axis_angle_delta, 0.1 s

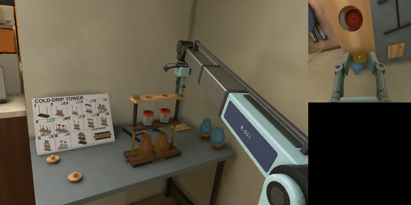R 829 -253 1130, 0 0 -100, 98 -19 0, 41. Camera -78 466 1433, 81 -50 -32, -50 -86 9

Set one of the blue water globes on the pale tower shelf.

position: 0.0 0.0 0.6; rotation: 0.10 0.01 -0.99 0.1
